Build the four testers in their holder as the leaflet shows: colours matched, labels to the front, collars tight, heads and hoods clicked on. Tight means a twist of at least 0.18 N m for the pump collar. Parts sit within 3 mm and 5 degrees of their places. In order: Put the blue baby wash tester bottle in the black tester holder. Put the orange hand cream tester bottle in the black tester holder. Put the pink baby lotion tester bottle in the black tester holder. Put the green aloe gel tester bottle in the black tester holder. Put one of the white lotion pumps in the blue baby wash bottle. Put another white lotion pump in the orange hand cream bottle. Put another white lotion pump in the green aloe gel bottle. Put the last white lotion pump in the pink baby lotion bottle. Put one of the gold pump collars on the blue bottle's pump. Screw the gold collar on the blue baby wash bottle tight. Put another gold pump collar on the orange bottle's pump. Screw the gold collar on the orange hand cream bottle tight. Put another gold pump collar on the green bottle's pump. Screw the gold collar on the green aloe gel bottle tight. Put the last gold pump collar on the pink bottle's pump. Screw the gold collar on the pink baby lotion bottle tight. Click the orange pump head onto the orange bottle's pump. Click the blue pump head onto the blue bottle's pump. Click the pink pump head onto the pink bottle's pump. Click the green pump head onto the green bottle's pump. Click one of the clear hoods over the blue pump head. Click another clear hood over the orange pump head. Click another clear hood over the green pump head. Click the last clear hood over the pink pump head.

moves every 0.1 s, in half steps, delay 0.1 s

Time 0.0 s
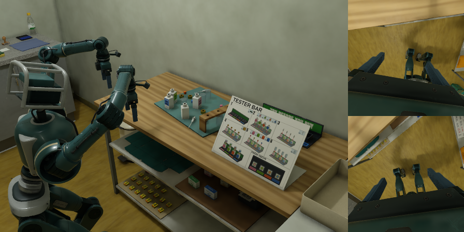C531 R442708609500600500541500409110e435666535 L402698680500600500541500409110e329659687

hold
R500498500
R500496500
R500490500e500490500 L500502500e499492504
R500486500e500484500 Le497488506
R500482500e500480500 Le497486506
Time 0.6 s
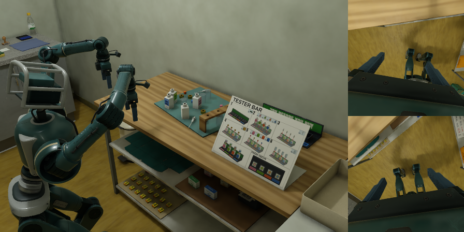C531 R442706609500600500541500409110e435665535 L402699680500600500541500409110e329659687

R500480500e500478500 Le497484506
R500474500e500472500 Le498480509
R500470500e500470500 Le496478510
R500468500e500466500 Le498476509
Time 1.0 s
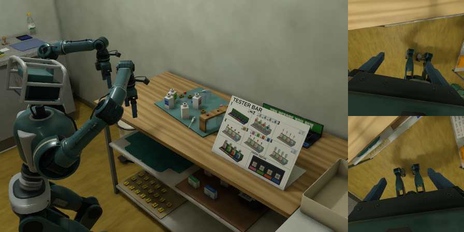C531 R442702609500600500541500409110e435660535 L403699680500600500541500409110e329655689

R500464500e500464500 Le499474510
R500462500e500462500 Le498472511
R500460500e501460501 Le499470510
R500458500e500460500 Le499470510
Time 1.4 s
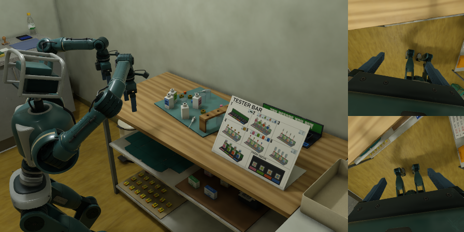C531 R442694609500600500541500409110e435652535 L402699680500600500541500409110e328649691

R500456500e500460500 Le501470511
R499456501e499458501 Le501470511
R499456501e499458501 Le502470510
R500456500e500458500 L501500501e503470508
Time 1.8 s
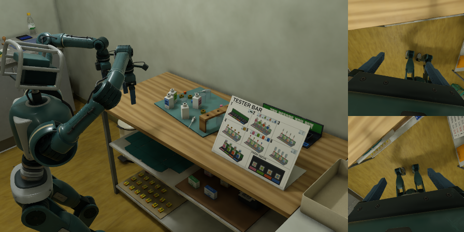C531 R442684609500600500541500409110e435643535 L402699680500600500541500409110e328642693

R500458500e500458500 Le503470508
R500458500e500458500 Le503468508
R500460500e500460500 Le503470508
R500462500e501460499 Le503470508
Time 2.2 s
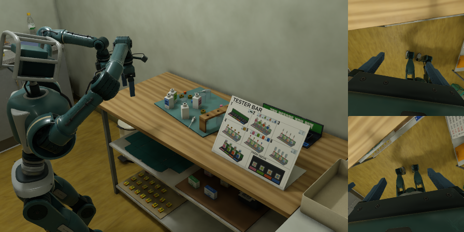C531 R442674609500600500541500409110e435634535 L403699680500600500541500409110e329636695

R500466500e501462499 Le506470508
R500470500e503462497 L500498500e506470508
R500474500e501468499 Le505474507
R500476500e500476500 Le504480504
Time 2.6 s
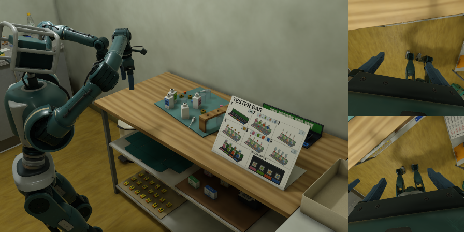C531 R441667609500600500541500409110e435625535 L403699680500600500541500409110e331629697

R501480499e500480500 Le503486503
R500484500e500484500
R500488500e500488500 L500498500
R500492500
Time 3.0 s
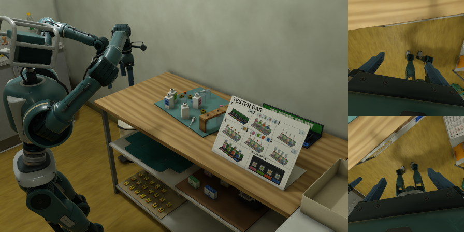C531 R442662609500600500541500409110e435620535 L402699680500600500541500409110e332625698

hold
hold
hold
B501500499
B507499495
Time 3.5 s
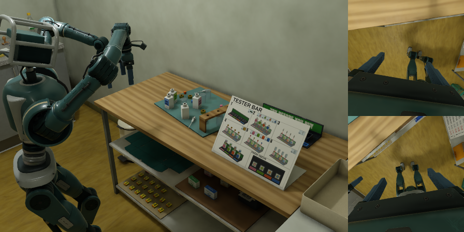C531 R442661609500600500541500409110e435620535 L402699680500600500541500409110e332625698

B516497488
B527495480
B536493473
B543491467
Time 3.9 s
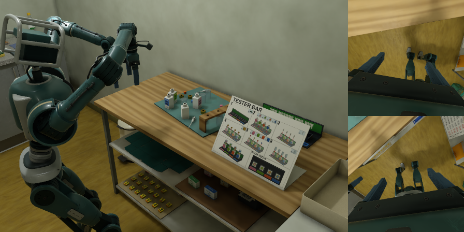C531 R451661607500600500537500407110e440620533 L415698679500600500537500407110e342625700

B550489461
B556488457
B561487454
B564486451
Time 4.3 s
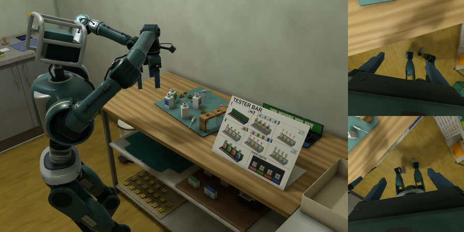C531 R477661598500600500525500403110e455620527 L450698674500600500525500403110e378625703

B565486450
B565486450
B565485449
B563486451
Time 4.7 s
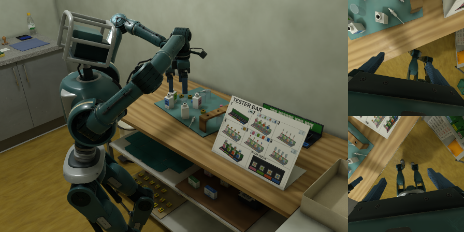C531 R507661582500600500510500400110e475620515 L492699661500600500510500401110e425625701

B560487454
B555488458
B549490463
B541492469
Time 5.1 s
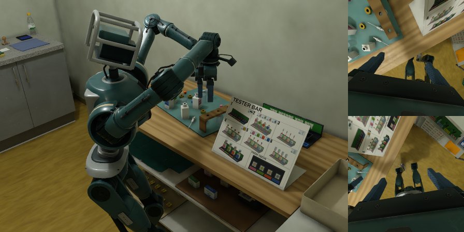C531 R532662564500600500496500400110e491620502 L528699644500600500497500400110e468625693

B533493475
B523495481
B514498488
hold
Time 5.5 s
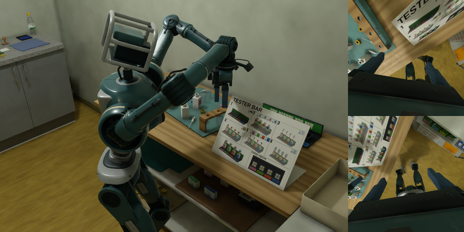C531 R544662553500600500489500401110e500620493 L545699634500600500490500401110e492625685

hold
hold
hold
hold
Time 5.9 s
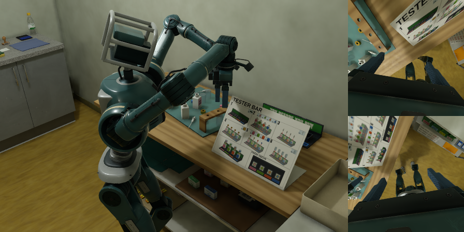C531 R543661553500600500489500401110e500620493 L545698634500600500489500401110e494625685

hold
hold
hold
E509499
E530497
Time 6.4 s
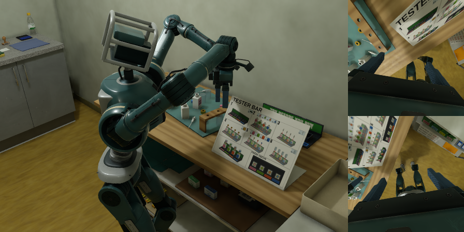C531 R544661553500600500489500401110e500620492 L546699634500600500489500401110e494625685

E551494
E556494
E541495
hold
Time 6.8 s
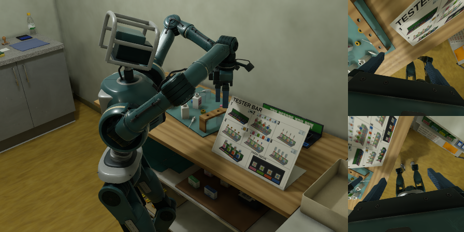C531 R544661553500600500489500401110e500620492 L546699634500600500489500401110e494625685

hold
hold
hold
hold
hold
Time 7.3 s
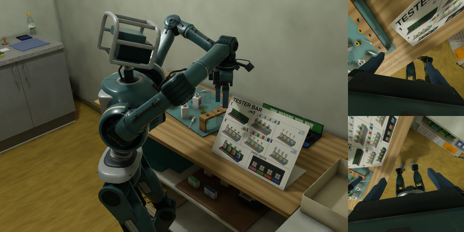C531 R544661553500600500489500401110e500620492 L546699634500600500489500401110e494625685

L490508524500490500460
L481518553500478500460
L470530585500462500460
L463536604500450500460
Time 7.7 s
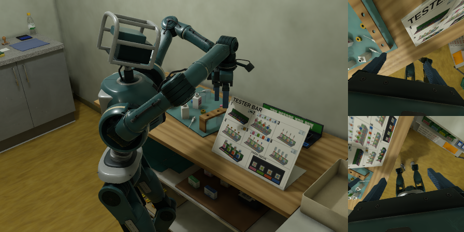C531 R544661553500600500489500401110e500620492 L543701642500600500501500400095e490627689

L464532594500450500465
L471526575502456501500e443576550
L474524567502458501500e451572536
L473526565502458501500e445528518
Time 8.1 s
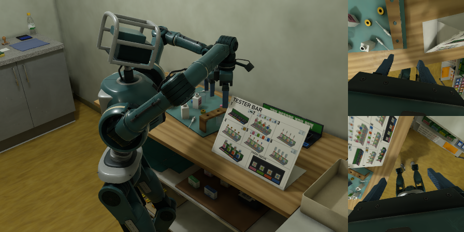C531 R544661553500600500489500401110e500620492 L536708661500600499536499407059e476643703

L470526567502454501500e439476497
L466524570502450501500
L465526572502446501500
L454534586500434500500
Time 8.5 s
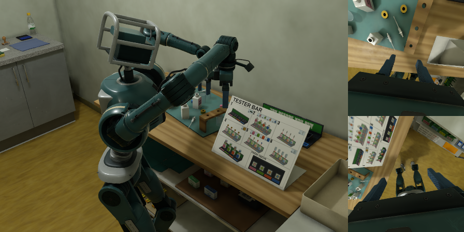C531 R544661553500600500489500401110e500620492 L530714675500600500566500425055e463643704

L440542602500420500500
L430546608500412500500
L424548606500412500500
L420548601502414501500
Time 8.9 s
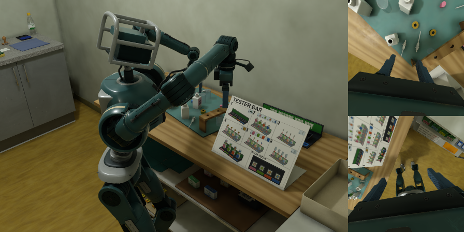C531 R544661553500600500489500401110e500620492 L517723698500600500597500476055e451634699

L415548597501416503500
L412548595499420502500
L409548592500426500500
L412544582500436500500
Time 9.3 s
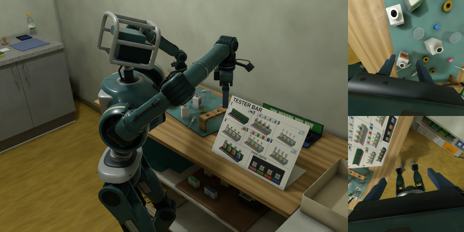C531 R544661553500600500489500401110e500620492 L498734719500600499593500538055e445631696

L421538571500448500500
L438530554502464501500
L457522539502476501500
L476512522
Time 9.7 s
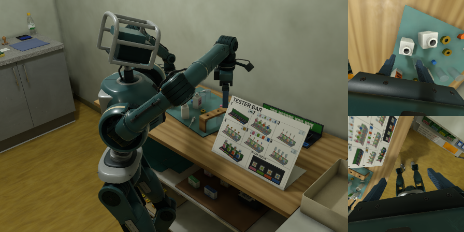C531 R544661553500600500489500401110e500620492 L482741733500600500574500567055e441634697

hold
L500500500499500502500
hold
hold
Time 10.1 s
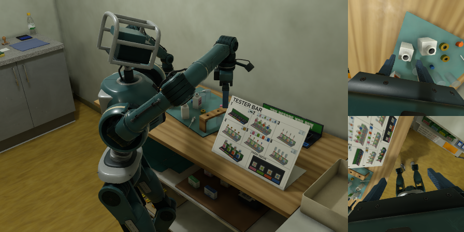C531 R544661553500600500489500401110e500620492 L480742735500600500572501570055e441636698

hold
L498530499
L497558501501500503500
L498556504
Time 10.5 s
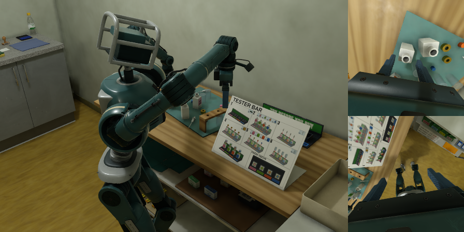C531 R544661553500600500489500401110e500620493 L480747735499600500572501570055e442637699

L499538502
L498522499
L500512500
hold
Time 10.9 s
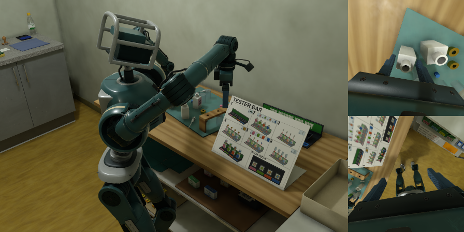C531 R544661553500600500489500401110e500620492 L480754735498600500572501570055e446642702

L500502500
L500500500500500500460
L498500499500500500460
L500500500500500500460
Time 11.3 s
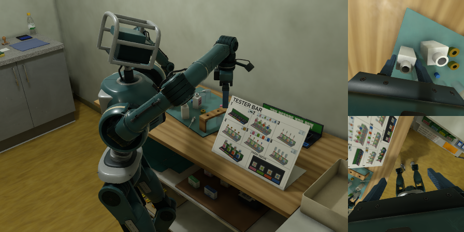C531 R544661553500600500489500401110e500620492 L480755736498600500572501570047e446642702

L500500500500500500460
L500500500500500500490
L500500500500500500490
L500500500500500500490
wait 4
L500480500
L500458500500498500500
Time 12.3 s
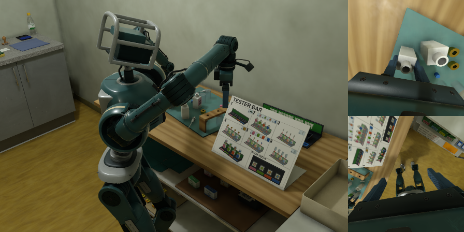C531 R544661553500600500489500401110e500620492 L480755736498600500572501570041e446642702

L500436500500492500500
L505416504500486500500
L512392517500476500500
L521382530498468499500
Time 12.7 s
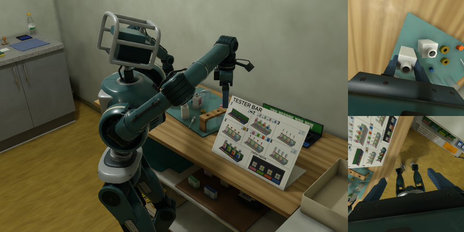C531 R544661553500600500489500401110e500620493 L480741736498600501567501574041e442635697

L538402554498468499500
L552438572500472500500
L547482563499480502500
L530512543500488500500
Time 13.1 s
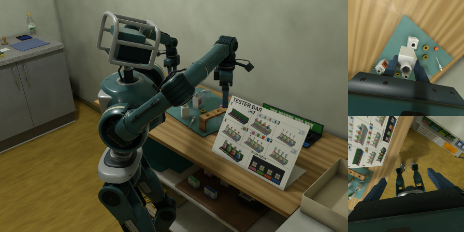C531 R544661553500600500489500401110e500620492 L488720747499600500549501587041e445631696

L514514522501494498500
hold
L502500501
hold
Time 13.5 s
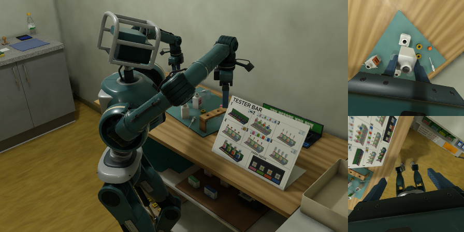C531 R544661553500600500489500401110e500620492 L492722752499600499544501590041e449636700

B500500499
B505497491
B514492476
B525487459
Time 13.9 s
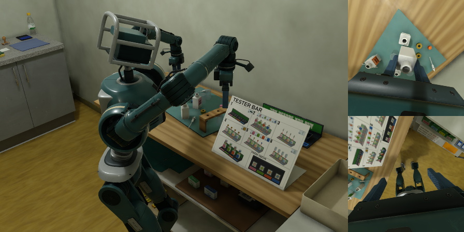C531 R544661552500600500488500401110e500620492 L494722752499600499545501589041e451636699

L504498495501500503500 B532483445
B537479437
B538478435
B537479438
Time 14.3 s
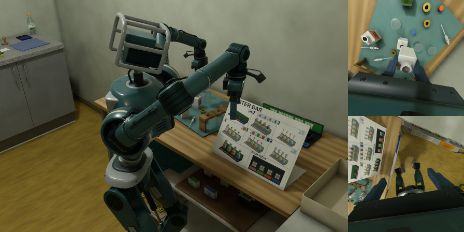C531 R551662528500600500473500404110e498620475 L533723733498600500558501582041e482636688

B532482446
B525486457
L498500502 B515492473
B506497488
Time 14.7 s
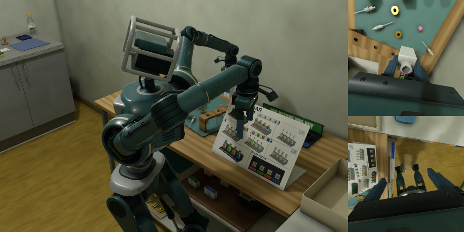C531 R555662500500600500457500410110e493620457 L571722705498600501571501571041e513636669

B507499488
B517498475
B530495457
B540493444
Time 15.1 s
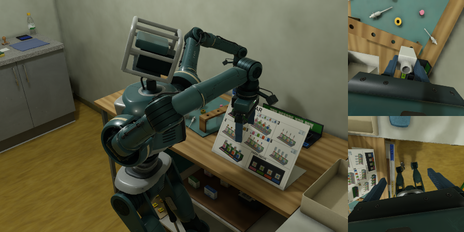C531 R554661493501600500452500412110e492620452 L582723697499600500574501567041e523636663

B546492436
B546492434
B543492438
B537494447
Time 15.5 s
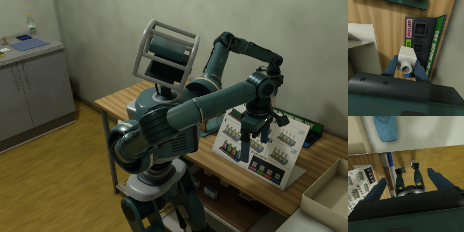C531 R557662469500600500439500421110e487620438 L616722666498600501584501554041e557636639

B527496461
B515497478
hold
hold
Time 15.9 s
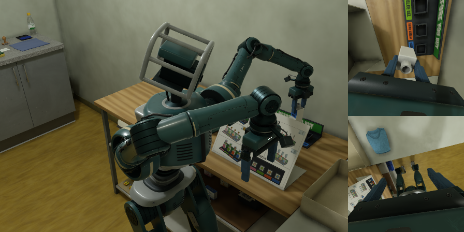C531 R556662446500600500428500431110e483620428 L644722632498600501591501541041e577636620

hold
hold
hold
hold
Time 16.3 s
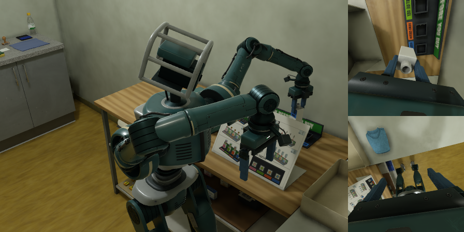C531 R555661447500600500428500431110e483620428 L643722633498600501591501541041e576636620

L500500500
hold
hold
hold
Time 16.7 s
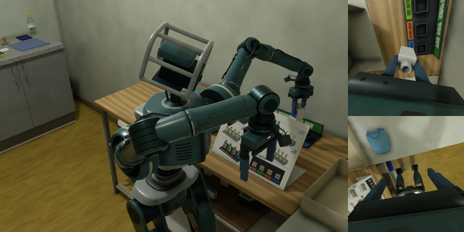C531 R555661447500600500428500431110e483620428 L643722633498600501591501541041e577636620

L514516507500494500500
L532534515500486500500
L550554520500476500500
L560566524500468500500
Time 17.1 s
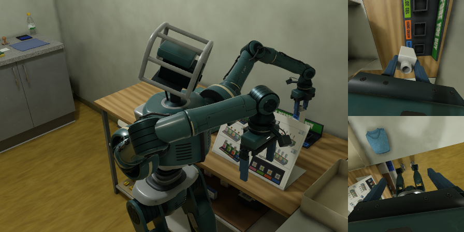C531 R555661447500600500428500431110e483620428 L648727635498600500588501548041e580639620

L560570524500466500500
L551566522501470498500
L535556516501478498500
L521540511502486500500
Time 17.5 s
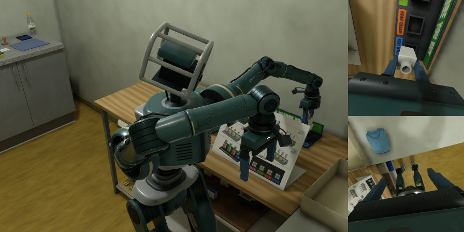C531 R555661447500600500428500431110e483620428 L659742639498600500575501566041e593657617

L512522505502492500500
hold
hold
hold
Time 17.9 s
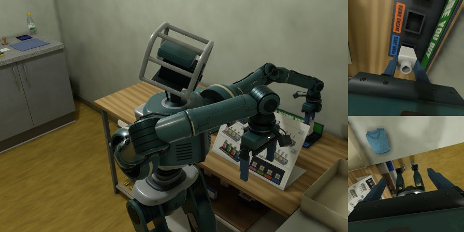C531 R555661447500600500428500431110e483620428 L662746640499600501571501570041e597664615

hold
L499504502
L499510504
L501520504
L500528502
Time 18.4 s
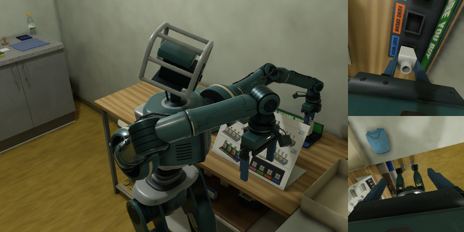C531 R555661447500600500428500431110e483620428 L661747641499600501571501570041e597664615

L500528500
L500526500
L500520500
L500514500
